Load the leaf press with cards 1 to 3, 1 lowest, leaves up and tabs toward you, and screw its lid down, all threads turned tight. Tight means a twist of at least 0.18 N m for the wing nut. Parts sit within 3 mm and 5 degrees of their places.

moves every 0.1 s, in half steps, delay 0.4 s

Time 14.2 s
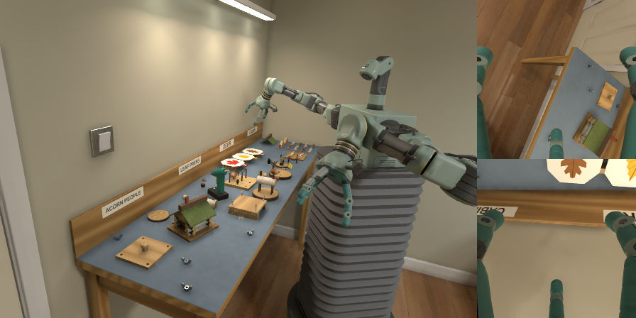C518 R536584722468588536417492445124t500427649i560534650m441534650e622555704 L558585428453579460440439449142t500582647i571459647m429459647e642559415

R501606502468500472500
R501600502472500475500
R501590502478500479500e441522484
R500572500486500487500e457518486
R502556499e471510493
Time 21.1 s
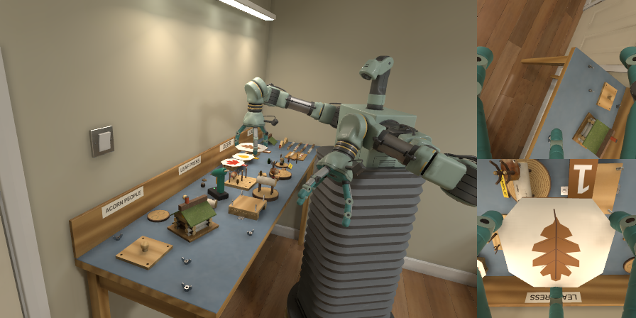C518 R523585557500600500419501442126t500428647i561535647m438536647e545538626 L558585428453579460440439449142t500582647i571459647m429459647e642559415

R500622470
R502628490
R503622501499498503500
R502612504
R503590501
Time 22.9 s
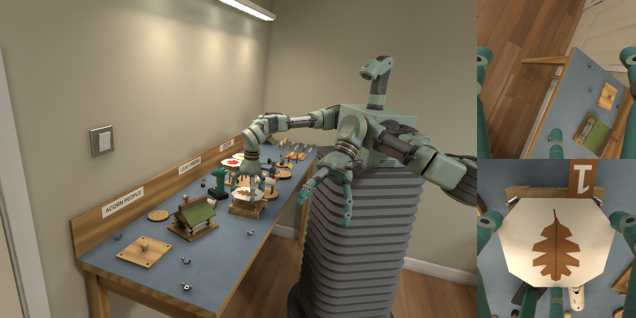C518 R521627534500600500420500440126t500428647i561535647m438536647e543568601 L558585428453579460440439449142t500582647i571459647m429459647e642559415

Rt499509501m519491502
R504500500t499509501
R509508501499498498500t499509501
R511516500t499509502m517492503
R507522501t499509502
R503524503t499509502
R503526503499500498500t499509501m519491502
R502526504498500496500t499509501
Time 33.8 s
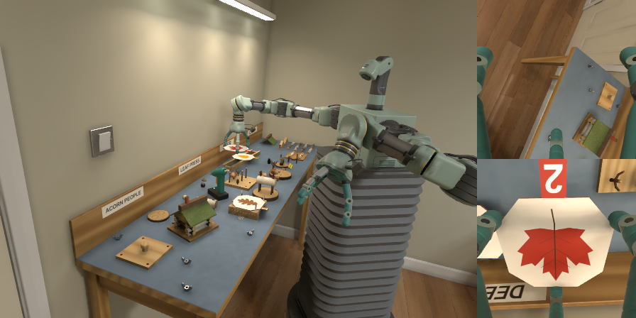C518 R508611649499600500416500446126t500428648i561535648m438536647e572561682 L558585428453579460440439449142t500582647i571459647m429459647e642560415

R518434384
R518446379500498500500
R517464373500498500500i486495502
R518482370
R519492368e451488410
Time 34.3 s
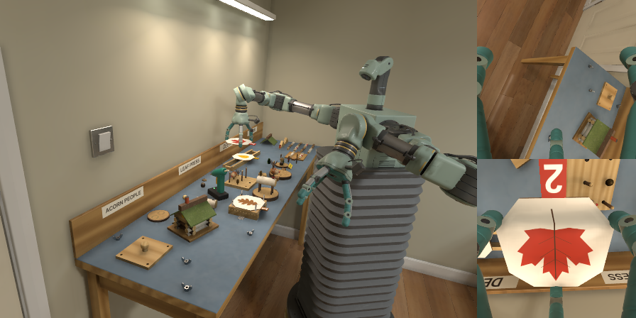C518 R511596624500600500416500445126t500428648i561535648m438536647e563551673 L558585428453579460440439449142t500582647i571459647m429459647e642560415

R519498368498498501500e454492407
R519498368e458490403
R520500369e461490395
R520498369500498500500e465494389
R518496368e471496386
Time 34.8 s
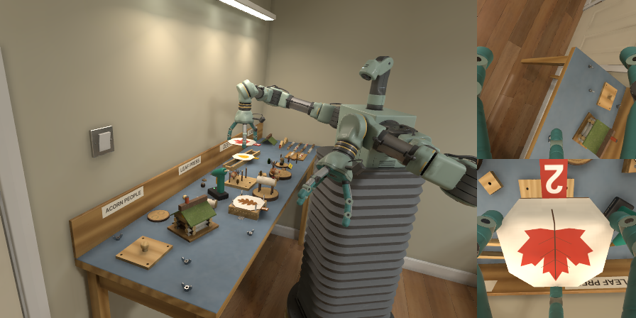C518 R515590597500600501417500444127t500428648i561536648m437536647e554542657 L558585428453579460440439449142t500582647i571459647m429459647e642559415

R518496368500496500500
R518498370
R520502369498498501500
R519510372498498501500
R518532384
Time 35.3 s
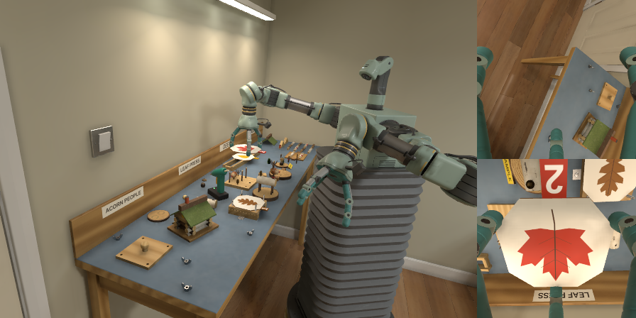C518 R518590567500600501418500443127t500428648i561536648m437536647e546540634 L558585428453579460440439449142t500582647i571459647m429459647e642559415

R514564405498498501500
R512596436498498501500
R506616467498498501500e491592465
R504622489e492602486
R503616501498498501500e493594494
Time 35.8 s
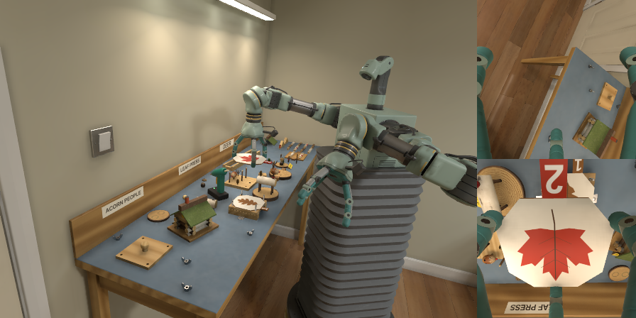C518 R522593540500600501419500442127t500428648i561536648m437536647e544539608 L558585428453579460440439449142t500582647i571459647m429459647e642559415

R503598503e498576496
R503578503e501560497
R503552501e503546497
hold
hold
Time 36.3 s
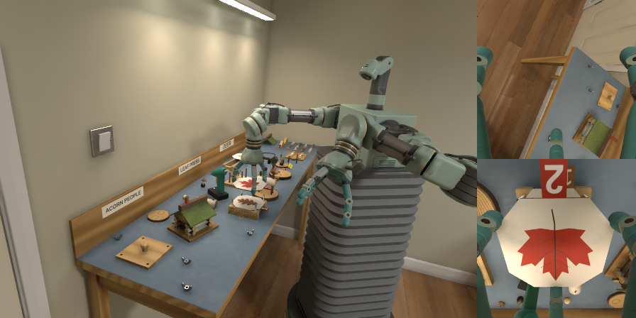C518 R522618533500600500419500441127t500428648i561536648m437536647e542557601 L558585428453579460440439449142t500582647i571459647m429459647e642559415

R502498504
hold
Rt499509502i487493502
hold
hold
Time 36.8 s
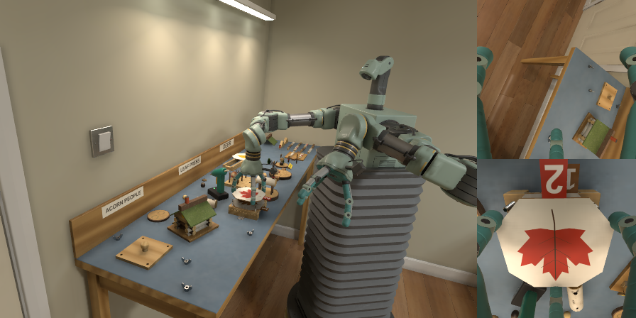C518 R522627533500600500420500441127t500428648i561536648m437536647e543565601 L558585428453579460440439449142t500582647i571459647m429459647e642559415

R502496506
hold
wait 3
R502506504
R501514506
R501520506
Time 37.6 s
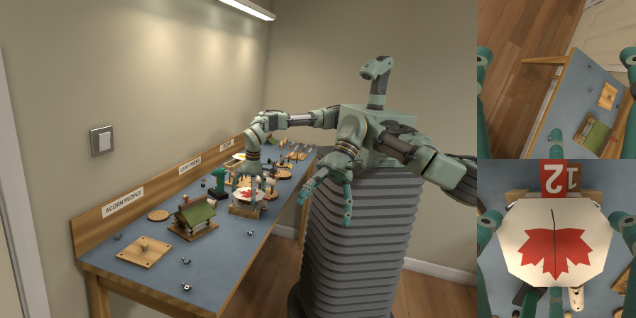C518 R522627533500600500420500441127t500428648i561535648m437535648e542565601 L558585428453579460440439449142t500582647i571459647m429459647e642559415

R501520506500502500500
R502522504499502498500t499509501i487494502
R502524504t499509501
R501524502t499509501
R501520502t499509502
R503514501t499509502
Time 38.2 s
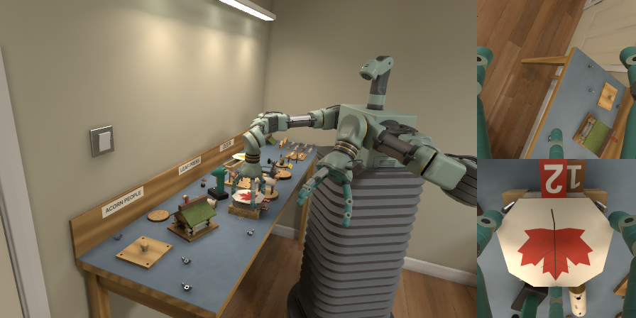C518 R522630534500600500419500441127t500428648i561535648m437535648e543567602 L558585428453579460440439449142t500582647i571459647m429459647e642559415

R503506503t499509502
Rt499509502
Rt499509502
Rt499509502m516491503
R501498502499500498500t499507501i490496502m512493502
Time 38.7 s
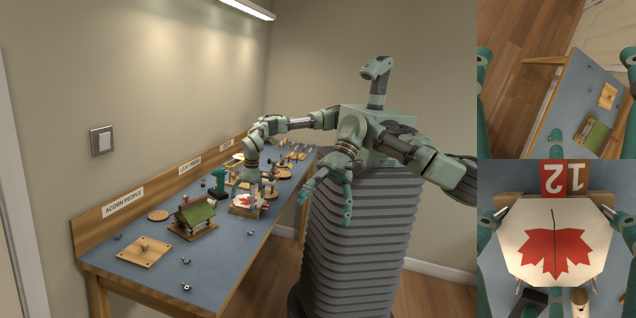C518 R522635534501600500419501441127t500428648i561535648m437535648e543571601 L558585428453579460440439449142t500582647i571459647m429459647e642559415

Rt500502501i497499501m504498501
Rt500499500i501500500m499500500
R503498503t500498500i502501500m498501500
Rt500497500i503502500m497502500
Rt500497500
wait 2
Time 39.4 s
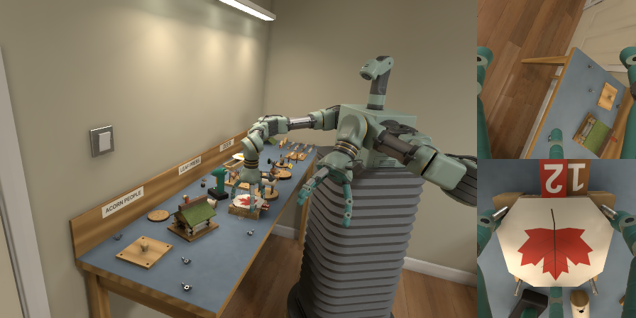C518 R522636534502600500419501441129t500426648i562536648m437536647e543571601 L558585428453579460440439449142t500582647i571459647m429459647e642559415

R503494501
R503478501
R501460502t500499500
R502444504i501501500m499501500
R502436504499500503500t500499499i502501499
R503418503493500509500i502501499
